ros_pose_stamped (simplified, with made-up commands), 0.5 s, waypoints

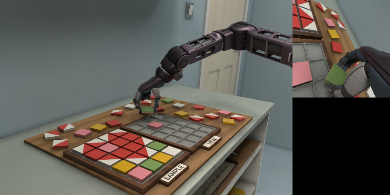R 582 -99 65, 1 -1 -100, 90 44 0, 36, tips 13 14 104, 20 63 105, 6 63 105, -8 33 50, -18 34 45. Base. Camera 238 734 360, 37 -89 -27, -92 -40 4
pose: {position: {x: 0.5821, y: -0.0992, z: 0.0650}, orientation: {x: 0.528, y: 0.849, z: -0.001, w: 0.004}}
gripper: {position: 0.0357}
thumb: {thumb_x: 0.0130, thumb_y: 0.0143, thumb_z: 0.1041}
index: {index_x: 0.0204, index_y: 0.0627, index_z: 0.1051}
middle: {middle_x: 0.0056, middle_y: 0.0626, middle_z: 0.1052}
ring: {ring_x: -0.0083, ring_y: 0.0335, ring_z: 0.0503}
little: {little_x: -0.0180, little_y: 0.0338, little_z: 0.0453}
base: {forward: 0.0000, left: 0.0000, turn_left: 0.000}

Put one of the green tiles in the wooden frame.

pose: {position: {x: 0.4966, y: -0.0636, z: 0.0632}, orientation: {x: 0.348, y: 0.937, z: -0.002, w: 0.002}}
gripper: {position: 0.0210}
thumb: {thumb_x: 0.0137, thumb_y: 0.0257, thumb_z: 0.1023}
index: {index_x: 0.0198, index_y: 0.0568, index_z: 0.1041}
middle: {middle_x: 0.0054, middle_y: 0.0567, middle_z: 0.1039}
ring: {ring_x: -0.0083, ring_y: 0.0345, ring_z: 0.0483}
little: {little_x: -0.0180, little_y: 0.0349, little_z: 0.0433}
